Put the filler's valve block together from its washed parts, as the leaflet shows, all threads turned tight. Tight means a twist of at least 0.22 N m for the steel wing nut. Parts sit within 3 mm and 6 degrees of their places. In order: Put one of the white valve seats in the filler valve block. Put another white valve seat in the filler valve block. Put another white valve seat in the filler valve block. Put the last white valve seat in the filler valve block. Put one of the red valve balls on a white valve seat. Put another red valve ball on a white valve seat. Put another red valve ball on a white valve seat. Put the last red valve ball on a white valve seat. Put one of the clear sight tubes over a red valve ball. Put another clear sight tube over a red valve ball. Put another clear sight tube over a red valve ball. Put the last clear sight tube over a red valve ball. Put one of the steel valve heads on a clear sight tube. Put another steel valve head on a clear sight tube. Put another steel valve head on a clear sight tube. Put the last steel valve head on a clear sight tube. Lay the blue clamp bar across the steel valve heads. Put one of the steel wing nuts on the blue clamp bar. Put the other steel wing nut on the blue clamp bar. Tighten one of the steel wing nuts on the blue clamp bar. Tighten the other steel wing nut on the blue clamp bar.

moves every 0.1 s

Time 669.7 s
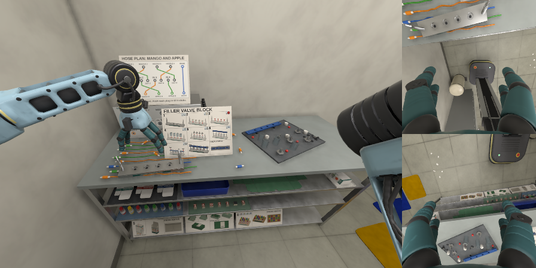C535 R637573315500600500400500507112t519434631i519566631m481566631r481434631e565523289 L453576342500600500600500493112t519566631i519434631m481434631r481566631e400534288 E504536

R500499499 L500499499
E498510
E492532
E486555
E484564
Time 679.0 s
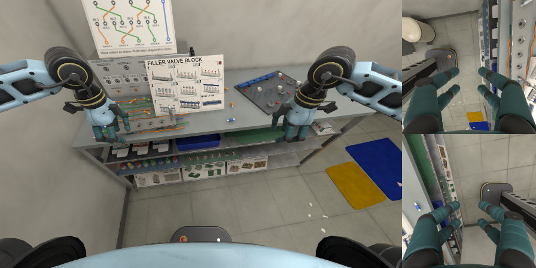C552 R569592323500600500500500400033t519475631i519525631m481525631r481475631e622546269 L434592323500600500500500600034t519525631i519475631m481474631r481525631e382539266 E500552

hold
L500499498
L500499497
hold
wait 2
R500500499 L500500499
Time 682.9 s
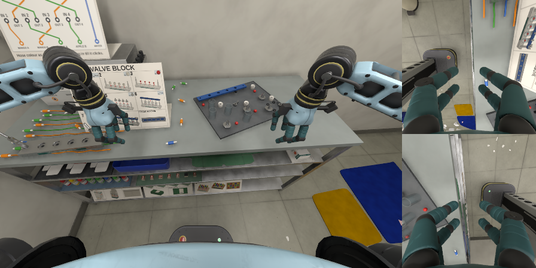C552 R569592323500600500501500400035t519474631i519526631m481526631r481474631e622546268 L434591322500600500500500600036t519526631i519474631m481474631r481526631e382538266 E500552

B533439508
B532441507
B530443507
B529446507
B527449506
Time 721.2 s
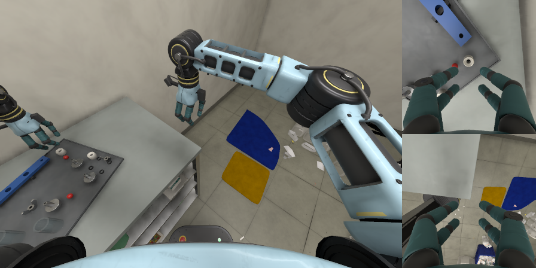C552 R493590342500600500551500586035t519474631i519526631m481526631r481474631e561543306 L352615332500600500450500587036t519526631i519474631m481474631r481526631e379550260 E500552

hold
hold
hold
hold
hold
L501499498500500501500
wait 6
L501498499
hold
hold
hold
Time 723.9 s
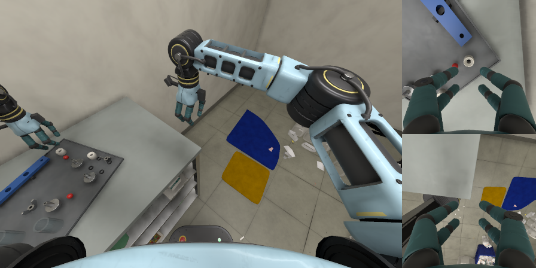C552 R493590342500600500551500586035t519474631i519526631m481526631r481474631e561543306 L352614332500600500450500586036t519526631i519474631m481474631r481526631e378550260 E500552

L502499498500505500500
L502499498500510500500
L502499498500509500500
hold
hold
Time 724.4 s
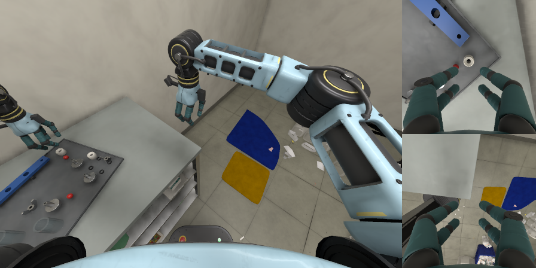C552 R493590342500600500551500586035t519474631i519526631m481526631r481474631e561543306 L352615332500600500458500591036t519526631i519474631m481474631r481526631e378550260 E500552

hold
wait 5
L502509499
L504519499
L504529499
L503532499
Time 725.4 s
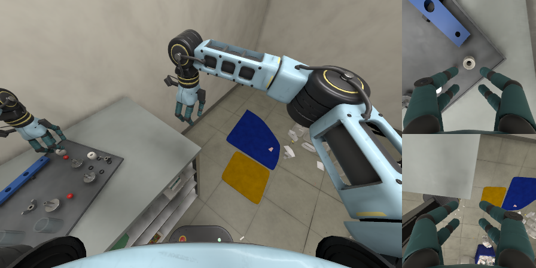C552 R493590342500600500551500586035t519474631i519526631m481526631r481474631e561543306 L353622332500600500458500591036t519526631i519474631m481474631r481526631e379551261 E500552

L501529498
L501522498
L501513498
L501507499t500494500i500505500m500506500r500494500
L501503499t500497500i500502500m500502500r500498500
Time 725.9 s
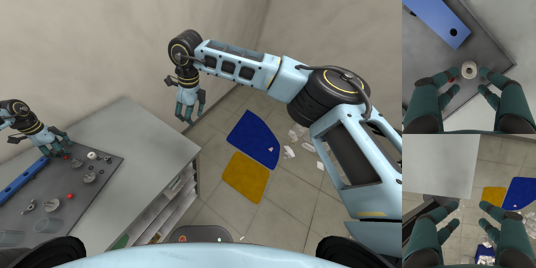C552 R493590342500600500551500586035t519474631i519526631m481526631r481474631e561543306 L352631332500600500458500591032t519523631i519476631m481476631r481524631e379554263 E500552

Lt500496499i500507499m500507499r500492498
Lt500495500i500504500m500504500r500495500
Li500504500m500504500
Lt500499501i500499501m500504501r500497501
Lt500502500m500504500r500496500
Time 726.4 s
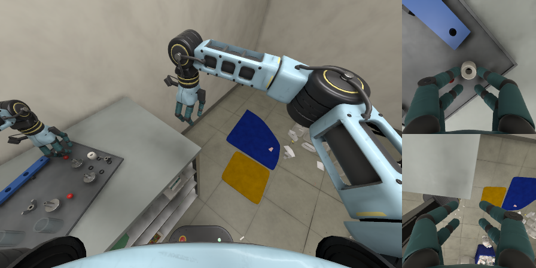C552 R493590342500600500551500586035t519474631i519526631m481526631r481474631e560543306 L352631332500600500458500591026t519520631i519478631m481482631r481518631e379554263 E500552

Lt500499500i500501500m500502500r500499500
Lt500495498i500506498m500504498r500496498
Lt500491498i500512497m500508497r500491497
Lt500490497i500515496m500511496r500488496
L502499499i500514496
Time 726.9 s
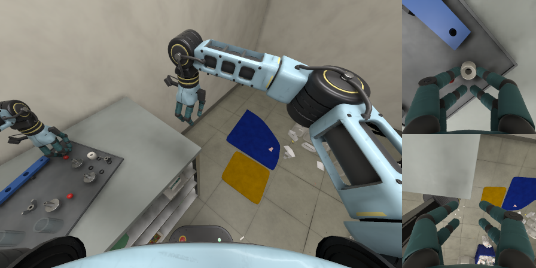C552 R493590342500600500551500586035t519474631i519526631m481526631r481474631e561543306 L352631332500600500458500591022t519518631i519480631m481489629r481510629e380554263 E500552

R503499499500502500500 L502497499t500491497i500514495
R515499499500511500500 L501486499
R529500500500522500500 L502471499
R547500501500535500500 L505454499
R559499501499544500500 L511444499
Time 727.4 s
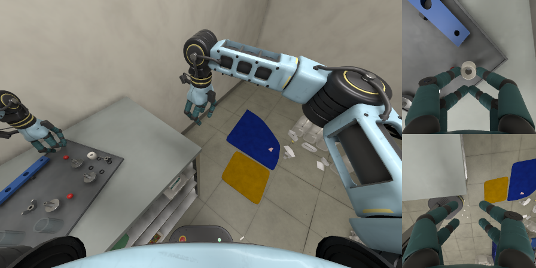C552 R502590343500600501570500571035t519474631i519526631m481526631r481474631e569543305 L353622332500600500458500591022t519518631i519480631m481492628r481506628e379552260 E500552

R567499501499549500500 L528448502
R569499502499550500500 L545458505
R570500503499551500500 L558470507e501491500
R571500503499551499500 L564477508e502491505
R571500502500551499500 L567481508e504490510
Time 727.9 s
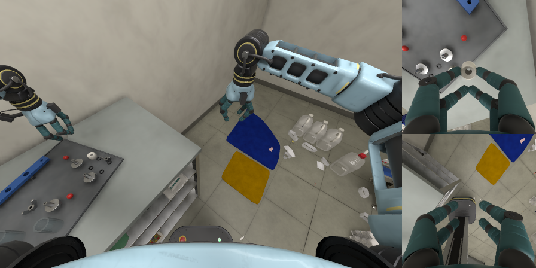C552 R535590344499600500600501493035t519474631i519526631m481526631r481474631e593544298 L375604335499600501458499591022t519518631i519480631m481492628r481506628e377548258 E500552

R571499502500551499500 L568482508
R571499502500551500500 L569482508
R571499502499551500500 L569483508
R571500502499551499500 L569483508
R571500502499551499500 L568483508
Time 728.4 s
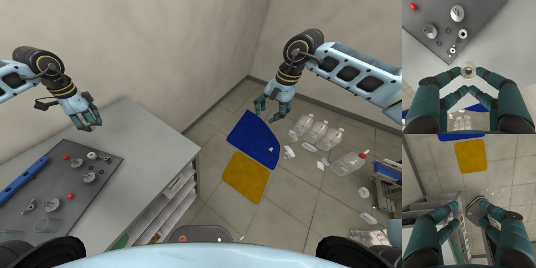C552 R566590346499600500564501423035t519474631i519526631m481526631r481474631e610545285 L405596339499600500458499591022t519518631i519480631m481492628r481506628e380544265 E500552

R571500502500551499500 L564484508
R570500502500550499500e518501477 L558485507
R566500502500550499500e514499480 L547488505
R559499502500549499500 L534492503
R547499501500544499500 L519495501
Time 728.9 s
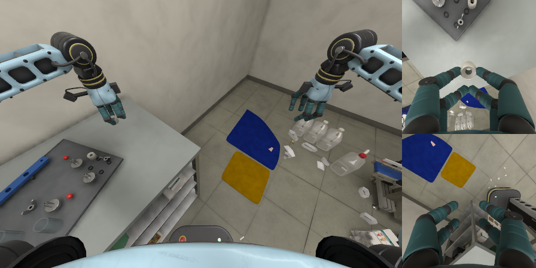C552 R595591347499600500491500400035t519474631i519526631m481526631r481474631e618546274 L427591342499600500458500591022t519518631i519480631m481492628r481506628e387539276 E500552

R534499501500535499500
R519499500500522499500
hold
hold
hold
hold
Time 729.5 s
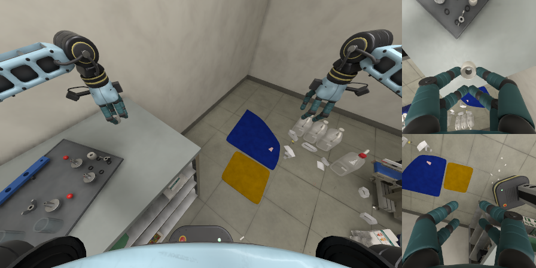C552 R603591347500600500466500406035t519474631i519526631m481526631r481474631e619546273 L428590342500600500458500591022t519518631i519480631m481492628r481506628e388539277 E500552

hold
R499499499 L499500499
R498499499 L498500499
hold
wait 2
B500500501
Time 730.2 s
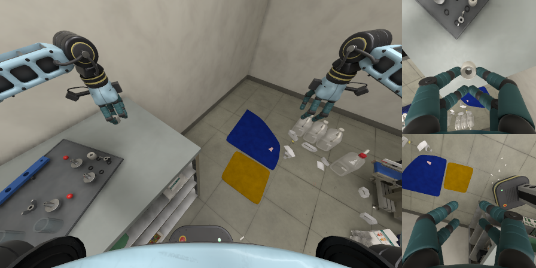C552 R602591347500600500466500406035t519474631i519526631m481526631r481474631e619546273 L427591343500600500458500591022t519518631i519480631m481492628r481506628e388539277 E500552

B498502507
B495506519
B491511532
B487515545
B484518555
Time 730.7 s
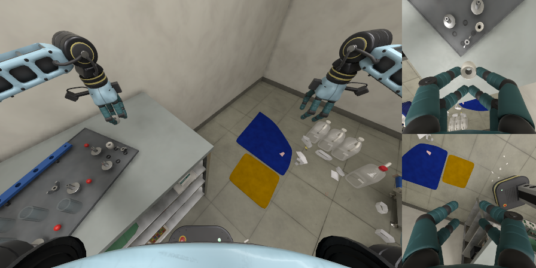C552 R602591347500600500466500406035t519474631i519526631m481526631r481474631e621546270 L427591342500600500458500591022t519518631i519480631m481492628r481506628e389539279 E500552

B482520563
B480521569
B479522573
B479523574
B480522572
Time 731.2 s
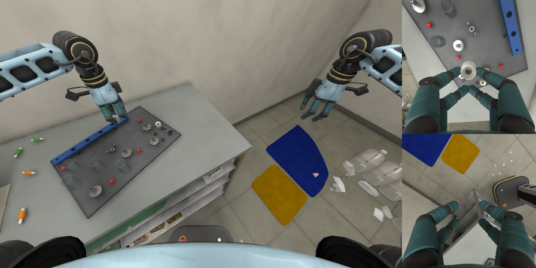C552 R602591347500600500466500406035t519474631i519526631m481526631r481474631e622546270 L427590342500600500458500591022t519518631i519480631m481492628r481506628e391539281 E500552

B481521567
B483519559
B486516550
B489512539
L503499499500500501500 B492508526
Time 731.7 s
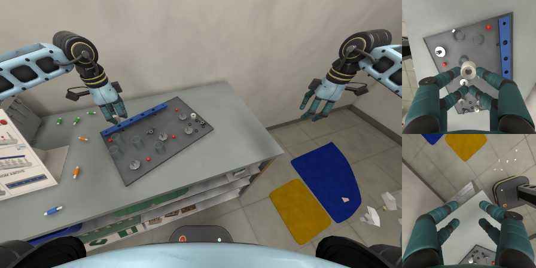C552 R602590347500600500466500406035t519474631i519526631m481526631r481474631e620546273 L428591343500600500458500591022t519518631i519480631m481492628r481506628e389539277 E500552

B496504513
B499503508
B500507515
L499500500 B500513528
B500518542
